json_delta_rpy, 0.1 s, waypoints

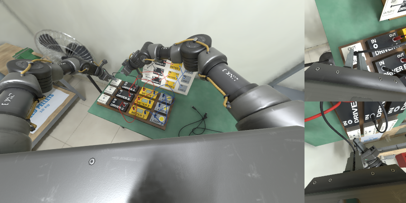R 672 154 198, 32 63 -71, -89 45 0, 3. L 717 254 91, 30 -46 -84, -84 -54 0, 12. Base. Camera 119 -5 728, 48 -5 -87, -9 -100 0

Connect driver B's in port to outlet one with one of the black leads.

{"right": {"position": {"x": -0.1, "y": 0.1, "z": 0.6}, "rotation": {"roll": -0.8, "pitch": 0.1, "yaw": -0.3}, "grip": 0.00}, "left": {"position": {"x": 0.5, "y": -0.2, "z": -9.3}, "rotation": {"roll": 0.1, "pitch": 0.1, "yaw": 0.6}, "grip": 0.00}}
